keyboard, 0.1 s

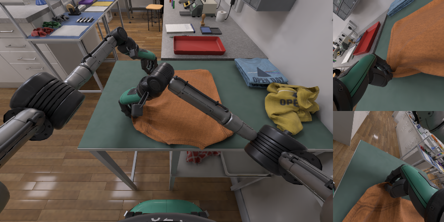R -122 401 306, -3 100 1, -94 -3 35, 0, tips 16 43 122, 20 58 125, 4 56 124, -12 54 122, -28 55 109. L -78 400 570, 4 100 4, -85 5 -53, 0, tips 17 -43 122, 21 -57 125, 4 -55 124, -12 -53 122, -28 -55 109. Base. Head 0 45. Camera 1315, 0 77 63, 100 0 0

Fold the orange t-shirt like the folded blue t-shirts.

R> a2 r2 L> a1 r2
